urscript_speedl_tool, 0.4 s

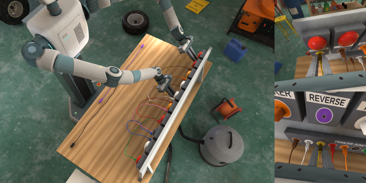R 251 1365 665, 59 72 -37, -53 -1 -85, 14. L 404 1236 904, 60 72 -36, -52 0 -85, 14. Base. Camera 1446, -2 89 46, 100 2 0

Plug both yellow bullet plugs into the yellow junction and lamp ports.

speedl(in_tool([-0.001, -0.001, 0.000, 0.00, 0.00, 0.00]), a=5) # right
rq_move(255) # right
speedl(in_tool([-0.002, -0.001, -0.001, 0.00, 0.00, 0.00]), a=5) # left
rq_move(255) # left
set_base([-0.001, 0.000, 0.000])
